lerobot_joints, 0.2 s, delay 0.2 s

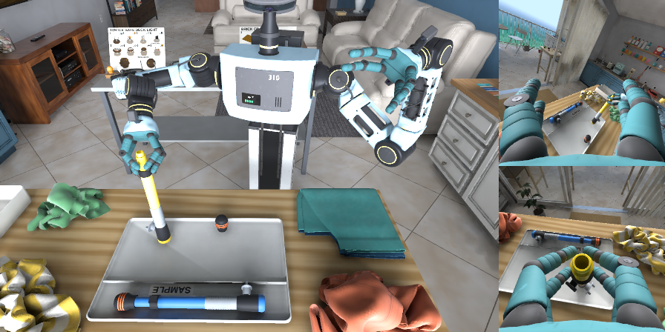R joints 60 70 -46 125 -113 64 -61, 539 -215 303, 70 30 -65, 39 -92 0, 7, tips 19 -14 128, 19 9 127, -19 22 130, -19 -22 130. L joints 32 43 38 130 -87 87 -65, 405 295 531, 79 -61 -7, -54 -74 39, 112, tips 19 66 131, 19 -66 131, -19 -66 131, -19 66 131. Torso joints 702. Base. Camera 1033 208 765, -76 -22 -61, -27 96 -1
{"right_j1.pos": 60.0, "right_j2.pos": 70.0, "right_j3.pos": -46.2, "right_j4.pos": 124.5, "right_j5.pos": -113.0, "right_j6.pos": 63.7, "right_j7.pos": -60.7, "right_grip.pos": 6, "right_thumb_x.pos": 18.6, "right_thumb_y.pos": -14.3, "right_thumb_z.pos": 128.0, "right_index_x.pos": 18.6, "right_index_y.pos": 9.1, "right_index_z.pos": 126.8, "right_middle_x.pos": -18.6, "right_middle_y.pos": 22.0, "right_middle_z.pos": 130.2, "right_ring_x.pos": -18.6, "right_ring_y.pos": -22.1, "right_ring_z.pos": 130.4, "left_j1.pos": 32.5, "left_j2.pos": 43.3, "left_j3.pos": 38.2, "left_j4.pos": 130.3, "left_j5.pos": -87.3, "left_j6.pos": 86.9, "left_j7.pos": -65.2, "left_grip.pos": 100, "left_thumb_x.pos": 18.6, "left_thumb_y.pos": 66.1, "left_thumb_z.pos": 131.0, "left_index_x.pos": 18.6, "left_index_y.pos": -66.1, "left_index_z.pos": 131.0, "left_middle_x.pos": -18.6, "left_middle_y.pos": -66.1, "left_middle_z.pos": 131.0, "left_ring_x.pos": -18.6, "left_ring_y.pos": 66.2, "left_ring_z.pos": 131.0, "t1.pos": 702.4, "forward.pos": 0.0, "left.pos": 0.0, "turn_left.pos": 0.0}

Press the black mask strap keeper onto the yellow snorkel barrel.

{"right_j1.pos": 59.8, "right_j2.pos": 70.0, "right_j3.pos": -46.2, "right_j4.pos": 124.6, "right_j5.pos": -113.1, "right_j6.pos": 63.6, "right_j7.pos": -60.6, "right_grip.pos": 42, "right_thumb_x.pos": 18.6, "right_thumb_y.pos": -32.0, "right_thumb_z.pos": 131.1, "right_index_x.pos": 18.6, "right_index_y.pos": 31.2, "right_index_z.pos": 130.9, "right_middle_x.pos": -18.6, "right_middle_y.pos": 33.1, "right_middle_z.pos": 131.2, "right_ring_x.pos": -18.6, "right_ring_y.pos": -33.0, "right_ring_z.pos": 131.4, "left_j1.pos": 32.5, "left_j2.pos": 43.4, "left_j3.pos": 38.3, "left_j4.pos": 130.3, "left_j5.pos": -87.3, "left_j6.pos": 86.9, "left_j7.pos": -65.1, "left_grip.pos": 100, "left_thumb_x.pos": 18.6, "left_thumb_y.pos": 66.1, "left_thumb_z.pos": 131.0, "left_index_x.pos": 18.6, "left_index_y.pos": -66.2, "left_index_z.pos": 131.0, "left_middle_x.pos": -18.6, "left_middle_y.pos": -66.2, "left_middle_z.pos": 131.0, "left_ring_x.pos": -18.6, "left_ring_y.pos": 66.2, "left_ring_z.pos": 131.0, "t1.pos": 702.4, "forward.pos": 0.0, "left.pos": 0.0, "turn_left.pos": 0.0}
